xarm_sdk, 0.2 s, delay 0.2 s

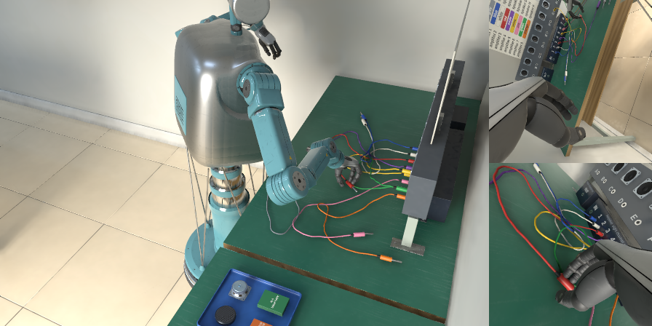R 370 -288 22, 7 -5 -100, 99 14 6, 24, tips 15 27 124, 21 66 125, 4 67 125. L 369 440 203, 31 14 -94, -40 92 0, 24, tips 15 -27 124, 21 -66 125, 4 -66 125. Base. Camera -343 -1375 1114, 23 75 -62, 95 -32 -4
right.set_servo_cartesian([370.0, -287.9, 21.8, 176.6, 3.3, 97.7])
right.set_gripper_position(210)
right.move_thumb(14.9, 27.4, 124.1)
right.move_index(21.0, 65.6, 125.4)
right.move_middle(4.2, 66.7, 125.5)
left.set_servo_cartesian([369.1, 440.5, 202.9, 180.0, 20.0, -156.7])
left.set_gripper_position(213)
left.move_thumb(15.0, -27.1, 124.4)
left.move_index(21.1, -66.2, 125.4)
left.move_middle(4.4, -66.1, 125.3)
base.move(0.0, 0.0, 0.0)

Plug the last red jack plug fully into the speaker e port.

right.set_servo_cartesian([367.8, -288.2, 13.7, 177.6, 3.4, 97.7])
right.set_gripper_position(200)
right.move_thumb(14.9, 26.8, 124.1)
right.move_index(21.1, 64.1, 125.2)
right.move_middle(4.1, 65.9, 125.0)
left.set_servo_cartesian([369.4, 440.1, 203.0, 179.9, 20.0, -156.7])
left.set_gripper_position(216)
left.move_thumb(14.8, -26.8, 124.4)
left.move_middle(4.4, -66.2, 125.3)
